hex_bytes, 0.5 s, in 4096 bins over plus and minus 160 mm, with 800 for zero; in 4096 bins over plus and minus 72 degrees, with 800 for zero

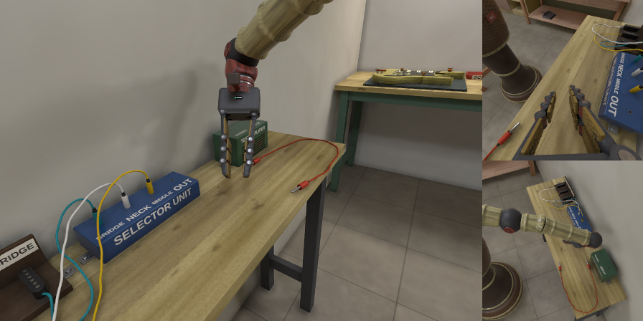R -25 266 494, -9 75 -65, -99 -2 11, 29. Base. Camera 360, -3 45 89, 100 6 0

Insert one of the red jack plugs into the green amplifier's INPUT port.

7545AA7859F667D503C7B800800800
